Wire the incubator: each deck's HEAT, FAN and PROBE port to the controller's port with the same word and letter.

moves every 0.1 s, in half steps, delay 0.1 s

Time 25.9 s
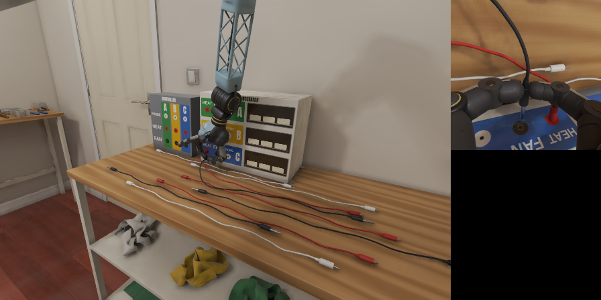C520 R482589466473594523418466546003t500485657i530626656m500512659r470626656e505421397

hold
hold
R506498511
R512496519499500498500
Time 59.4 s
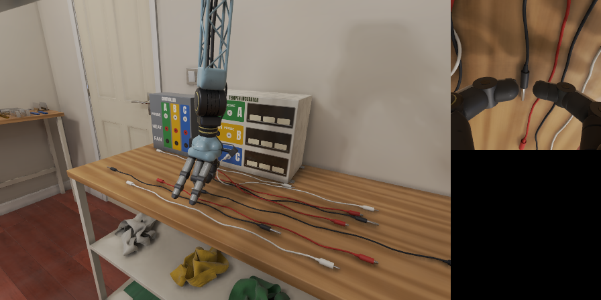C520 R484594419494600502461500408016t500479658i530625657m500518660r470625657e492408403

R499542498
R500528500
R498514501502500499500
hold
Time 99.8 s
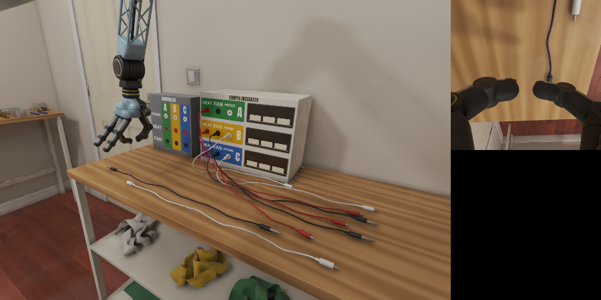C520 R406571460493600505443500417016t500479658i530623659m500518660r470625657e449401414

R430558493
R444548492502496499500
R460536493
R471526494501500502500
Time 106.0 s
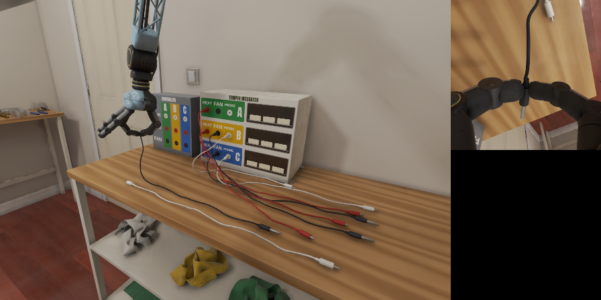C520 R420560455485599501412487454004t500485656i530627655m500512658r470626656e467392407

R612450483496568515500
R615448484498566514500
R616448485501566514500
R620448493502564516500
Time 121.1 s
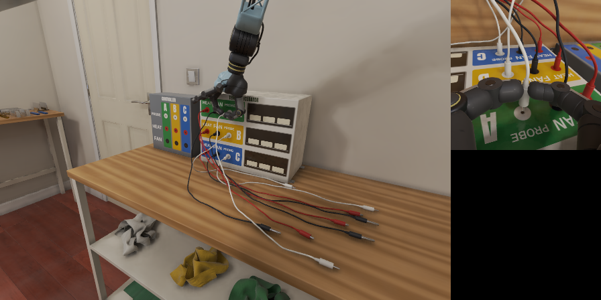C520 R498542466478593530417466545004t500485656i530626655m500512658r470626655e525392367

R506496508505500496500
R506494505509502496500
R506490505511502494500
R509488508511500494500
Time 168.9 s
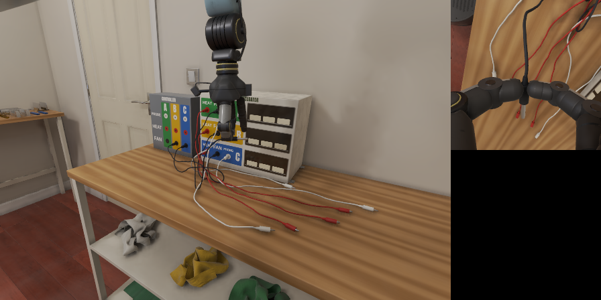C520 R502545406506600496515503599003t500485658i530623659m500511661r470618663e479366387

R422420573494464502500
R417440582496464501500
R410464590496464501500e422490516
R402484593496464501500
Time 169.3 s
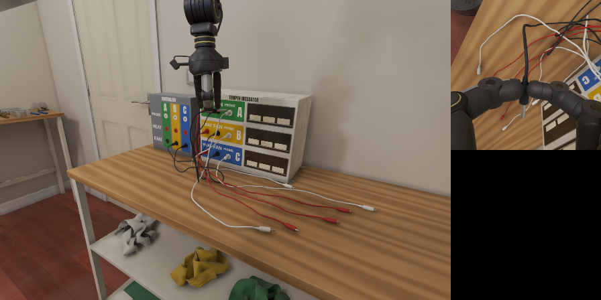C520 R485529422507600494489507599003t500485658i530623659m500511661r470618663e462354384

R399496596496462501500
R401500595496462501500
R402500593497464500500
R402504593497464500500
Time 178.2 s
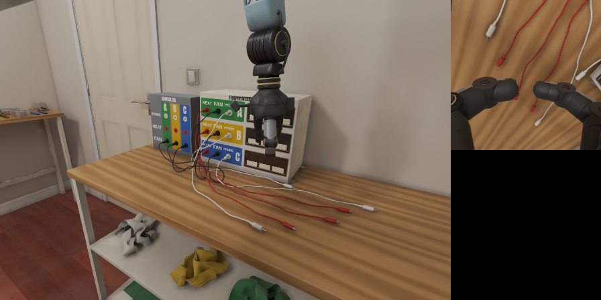C520 R536557397509599496515503599016t500479658i530621660m500519660r470625657e498377384

R630556513506522501500
R628558514504516499500
R627558512504510499500
R620558510502506499500
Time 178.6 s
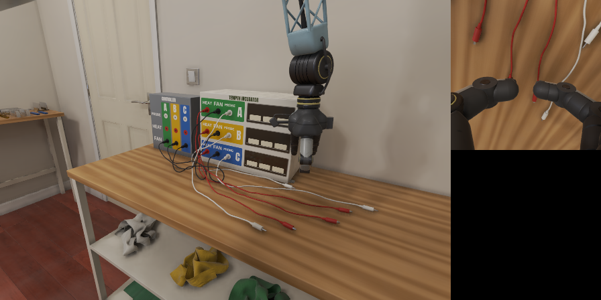C520 R563569400507600497530501595016t500479658i530621660m500519660r470625657e515394380

R608556504
R586554495
R566550488
R545540486
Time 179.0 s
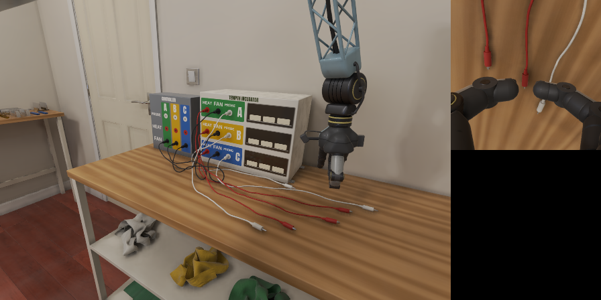C520 R585581401506600496533501594016t500479658i530621660m500519660r470625657e527413376

R528530487
R512516493
hold
hold
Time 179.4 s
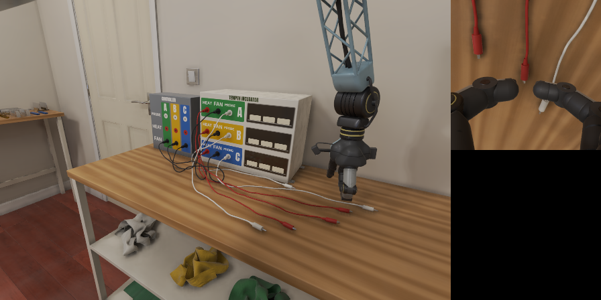C520 R592587398507600497533501595016t500479658i530621660m500519660r470625657e531421373

R500498500
hold
hold
R497526500500494500500
R497550500501490502500
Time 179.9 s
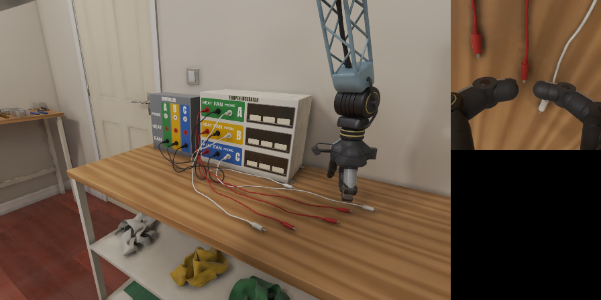C520 R592587398507600497532500595016t500479658i530621660m500519660r470625657e531421373

R496562498501490502500
R500554500
R497542500502496499500
R500528500
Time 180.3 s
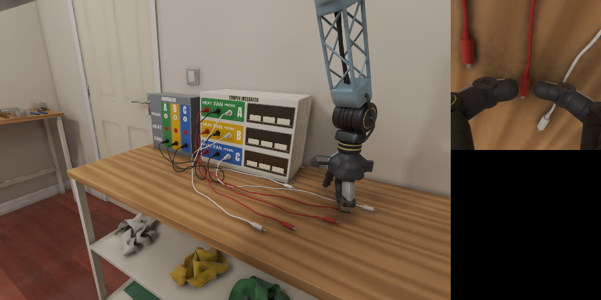C520 R592598398506600498527500596016t500479658i530621660m500519660r470625657e533431372

R499514498
Ri500505495
Ri500505495
Ri500506495
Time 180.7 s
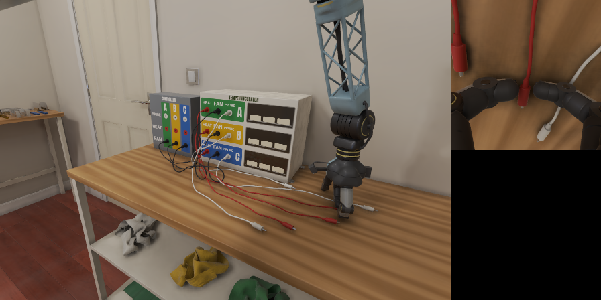C520 R592601398507600499526499597016t500480657i530623659m500518659r470625657e534433371

Rt500501501i500502498m500499501
Rt500504501m500496501
R500504500
R500506500t500504501m500496501
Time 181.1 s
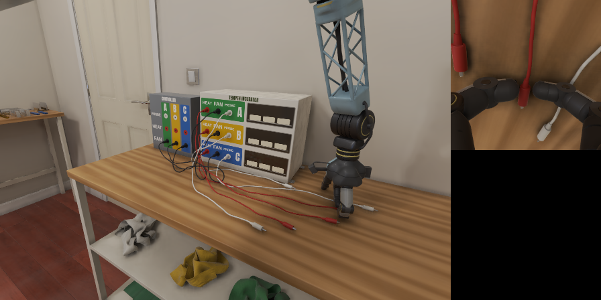C520 R592601398507600499526499597014t500481657i530625656m500517660r470625657e534433371

Rt500500501m500495500
Rt500505497i500497503m500489494r500498502
Rt500513491i500493506m500477485r500495505
Rt500520487m500470477r500491508
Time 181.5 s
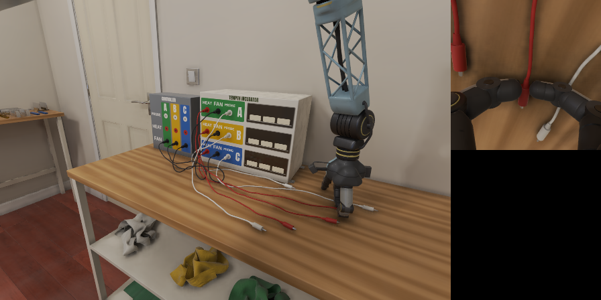C520 R592601398507600499526499597007t500483657i530625657m500514659r470625657e534434371

Rt500519488i500493506m500471479r500491507
Rt500520488i500492506m500470479r500492506
Rr500492506
R499506496i500492506r500492506
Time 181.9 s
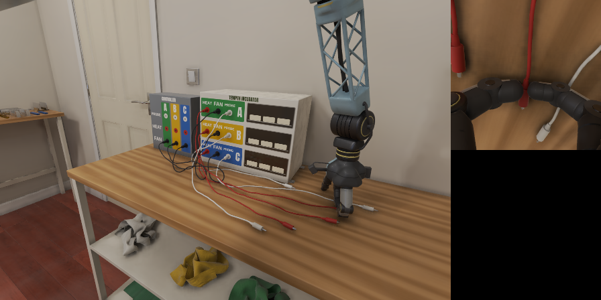C520 R592602399507600500526498597004t500485656i530622659m500512658r470617663e534434371

R499506496i500492506r500492506
R498498497
R498488497494502502500
R496472498i500492506
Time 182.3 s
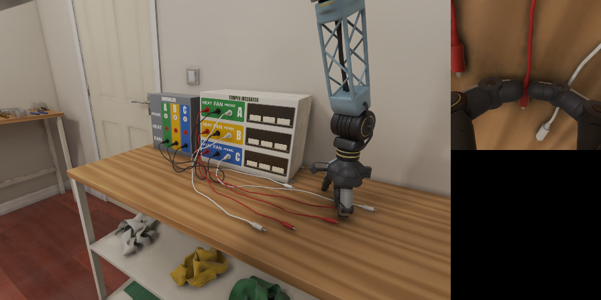C520 R592601399508600501526497597004t500485656i530619662m500512659r470614666e534433370

R496462501i500492505r500496503
R497460502i500492505
R497468502i500492505
R498484501i500492505
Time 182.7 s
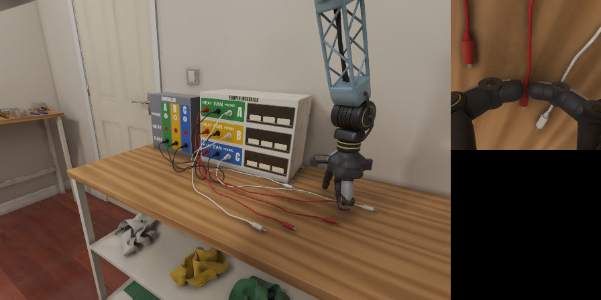C520 R591595398507600499526499596004t500485656i530609668m500512659r470609670e533427372

R498494501498502501500i500492505
Ri500491504
hold
Ri500509495r500508494
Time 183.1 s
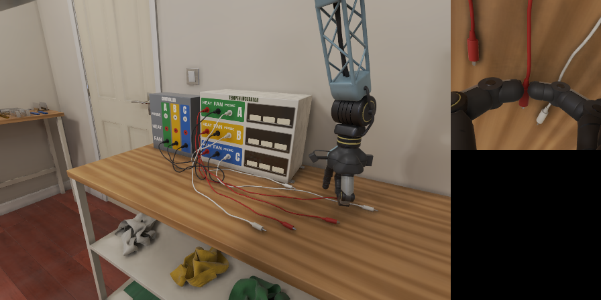C520 R591593399506600498527501596004t500485656i530599674m500512659r470607671e532425372

Ri500520488
Ri500520488r500508494
Ri500518486r500508494
Ri500513489r500508494
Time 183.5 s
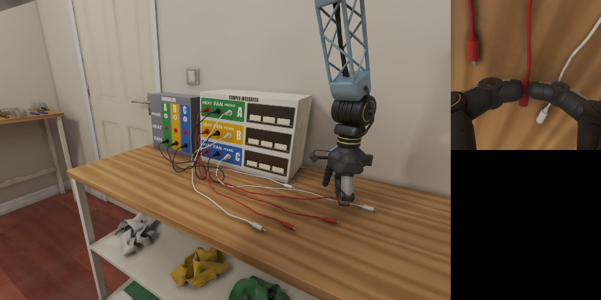C520 R591593399506600498527501596004t500485656i530613666m500512659r470611668e532425372

Rr500508494
Rr500508493
Rr500508493
hold
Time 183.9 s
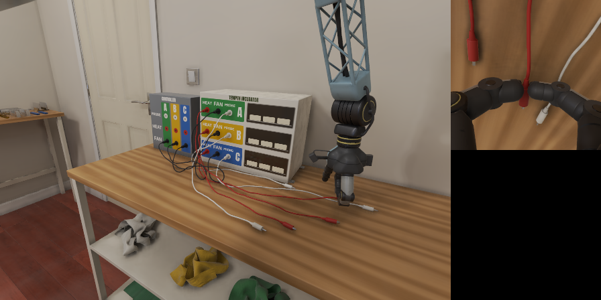C520 R591593399506600498527501596004t500485656i530625656m500512659r470619662e532425372

hold
R489476506500498500500
R478448511500496500500
R463424510499488498500
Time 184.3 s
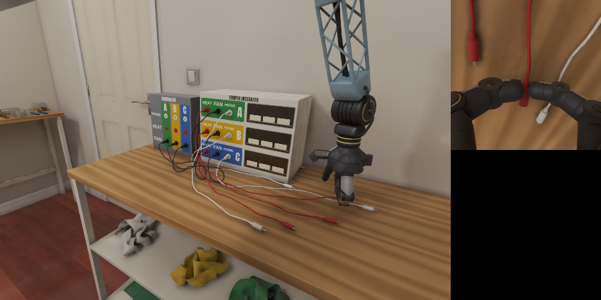C520 R590591399506600498527501596004t500485656i530626655m500512659r470625657e532424372

R447414500499480498500
R434406489499470498500
R428400481499462498500
R420398477499456498500
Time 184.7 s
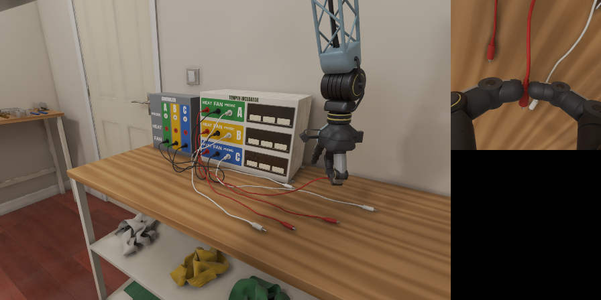C520 R580574400509600499513500599004t500485656i530626655m500512659r470625656e526403373

R415396476499454498500
R405406486500450497500
R395420504500448497500
R386448528499446498500
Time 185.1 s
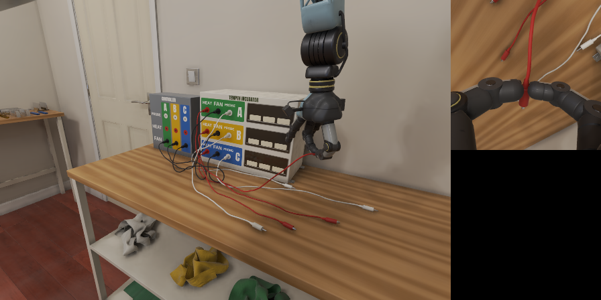C520 R563553395512599503480500598004t500485656i530626655m500512659r470625656e517378367

R382472549499446498500
R380492563500448497500
R380498567503448498500
R382500569503450498500
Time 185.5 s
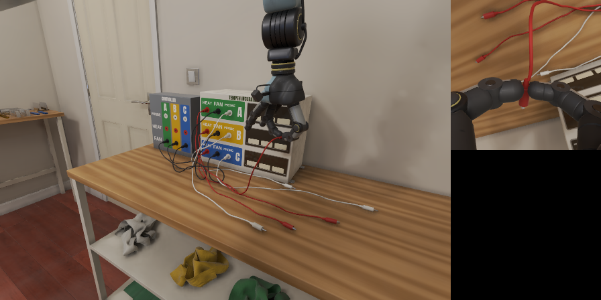C520 R539546404512599508444500583004t500485656i530626655m500512659r470625656e503367372

R384500569503452498500
R384500569502456499500
R383500571503460500500
R383500568503470500500
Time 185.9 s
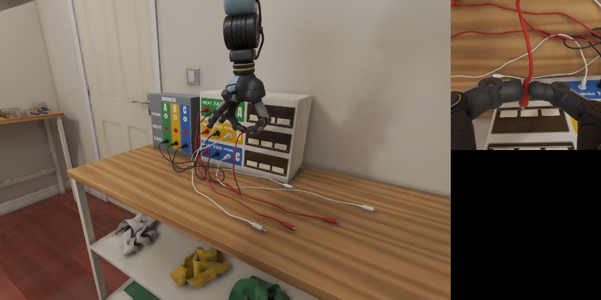C520 R514546419510599514419500559004t500485656i530626655m500512659r470625656e489366382

R383500568503480500500
R383500570502490499500
R383500571500496500500
R382500569
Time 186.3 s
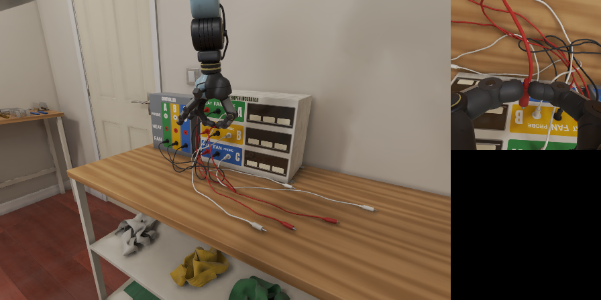C520 R489546433508598517411500545004t500485656i530626655m500512659r470625656e470366392

R384498569
R384500572
R386506575e393522528
R398522581e402540533
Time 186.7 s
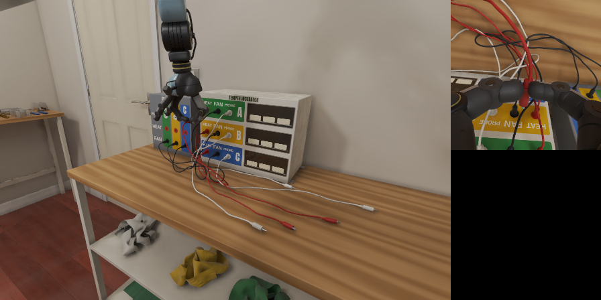C520 R465546448508598516410500545004t500485656i530626655m500512659r470625656e449368399

R410538590e422558539
R433558598e449578546
R454574599e469594548
R475576596e486600545
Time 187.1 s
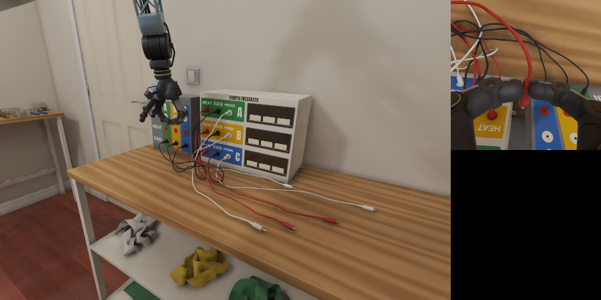C520 R446553466508598516411500545004t500485656i530626655m500512659r470625656e432380407

R490570590e499596538
R503556578e510582530
R515544564e517568522
R522530549e521548514
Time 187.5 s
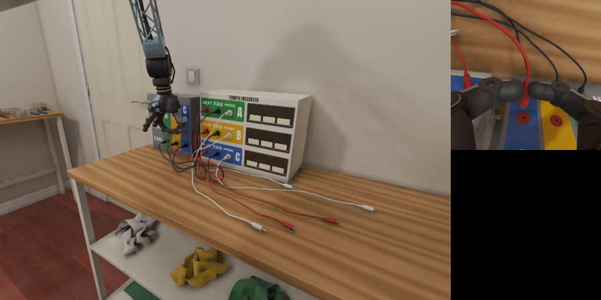C520 R442568485508599515411500545004t500485656i530626655m500512659r470625656e430400415

R521522534e520536510
R514510519e514518505
Re506506501
R500500500502500499500
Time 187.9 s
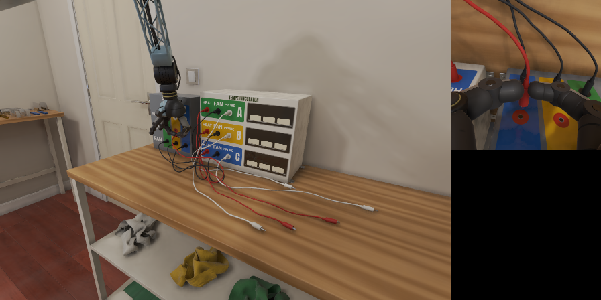C520 R445573493508598516410500545004t500485656i530626655m500512659r470625656e434408417

hold
hold
R510500510
R514500519502498499500
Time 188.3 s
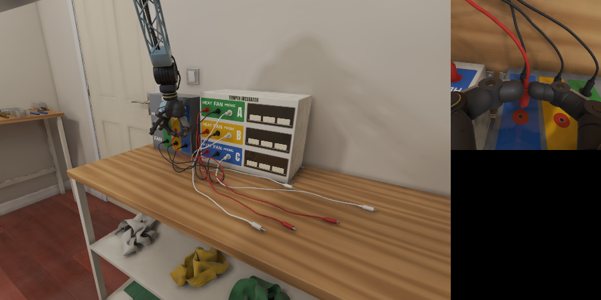C520 R445573493508598516411500545004t500485656i530626655m500512659r470625656e433408417

R516500521
R509500516
R508498514
R508498511
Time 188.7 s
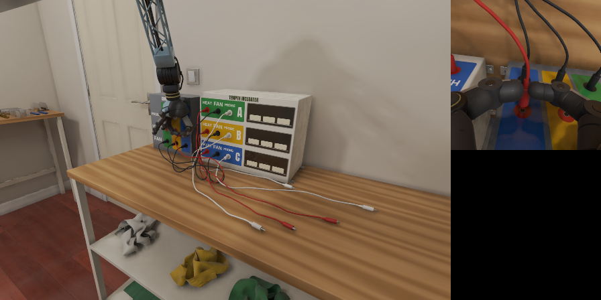C520 R448573497509598517410500544004t500485656i530626655m500512659r470625656e435411418

R507496510506498498500
R504492509512496496500
R504488509514496495500
R504486512
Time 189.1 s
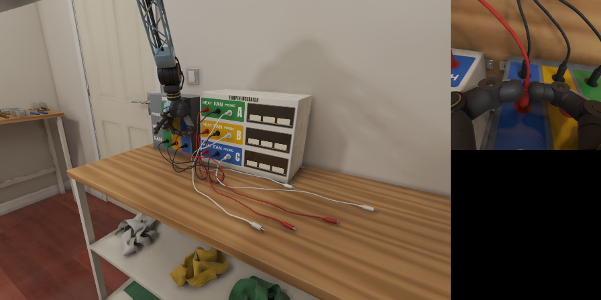C520 R449573498510597520410500543004t500485657i530626655m500512659r470625656e434410418

R506486515505498496500
R509488518503498498500
R508490517
R509490518
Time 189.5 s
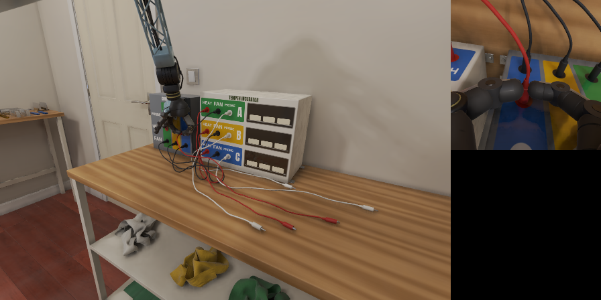C520 R450572499511597524409500542004t500485657i530626655m500512659r470625656e433410418

R509490518
hold
R505494514
R502496509503498500500
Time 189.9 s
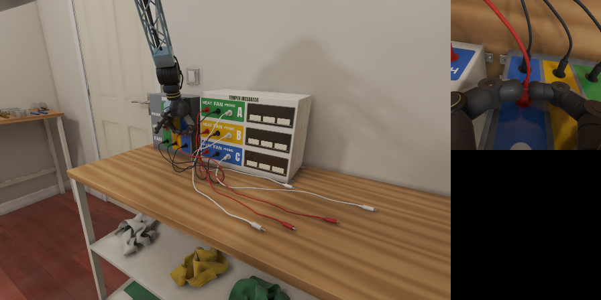C520 R450572499511597523409501542004t500485657i530626655m500512659r470625656e433410418

hold
hold
R501498504t500515490m500476484r500501499
R501498502t500505497m500491496r500500499
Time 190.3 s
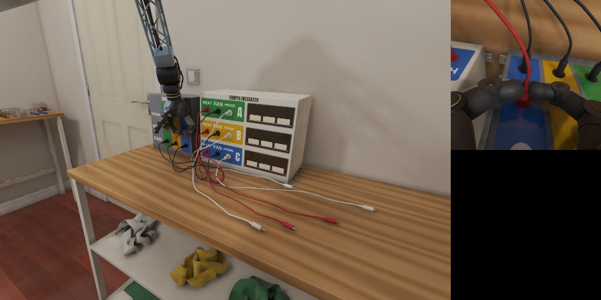C520 R450572499511596524409500541004t500485657i530626655m500512659r470625656e433410418

Rt500499500m500499500r500499500
R499494498m500501500
R495476486t500499500r500503497
R487458470m500500499r500505496
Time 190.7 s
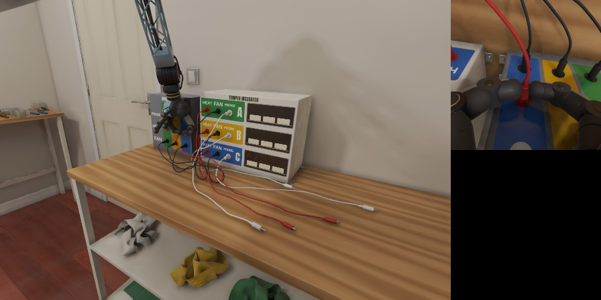C520 R450571499511596525409500541007t500483658i530626655m500514660r470621661e433409418

R474448445t500497500m500503500
R467450422t500496500i500499501m500505500
R473452400
R482450383
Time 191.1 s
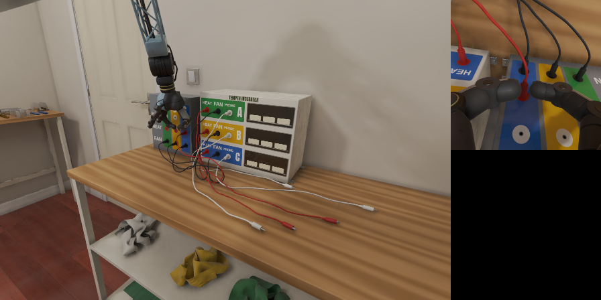C520 R445562489511596525409500541011t500481658i530626655m500516660r470625657e428396413

R492448373
R501448372i500500501
R519454376
R540462380r500499500
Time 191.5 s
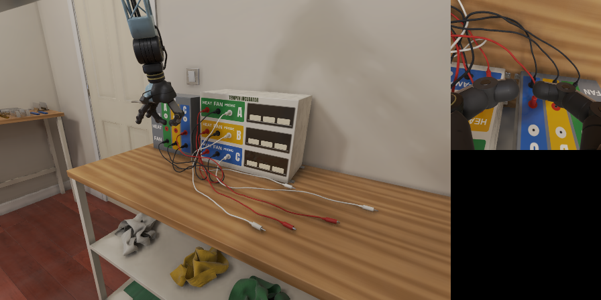C520 R443551464511596526409499541015t500480657i530625656m500518660r470625656e424377405

R571476394
R596486408
R613496420
R618500427497504500500r500501500
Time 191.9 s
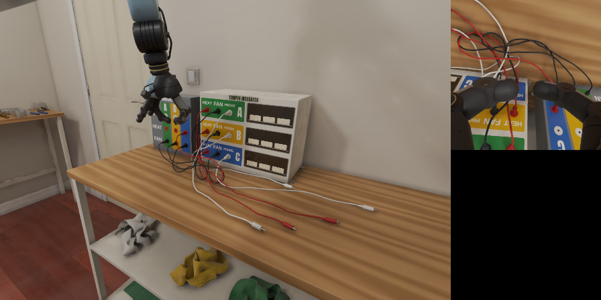C520 R456545442511596525409500540016t500479657i530625657m500518660r470624657e433367399

R617500430496514501500r500500501
R616500431497528502500r500500501
R617500432495538504500
R617500432495544504500
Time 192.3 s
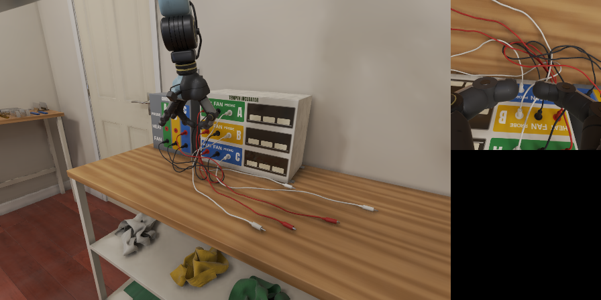C520 R480545427513597523413500549016t500479658i530625657m500518660r470625657e454365395

R617500432495550504500r500501499
R616500431494552505500
R617500432494554505500
R618498431495556506500
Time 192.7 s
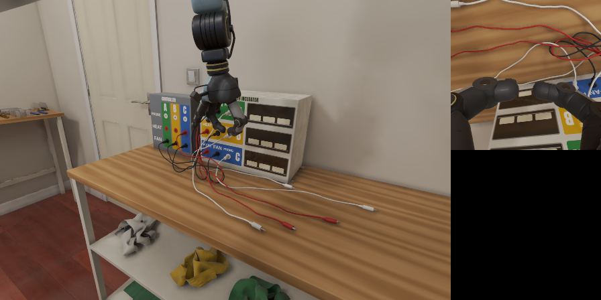C520 R504546413516598514435499576016t500479658i530625657m500518660r470623658e474365389

R618498431495558506500
R617500432496558505500
R618510437498556507500
R616526445499554508500
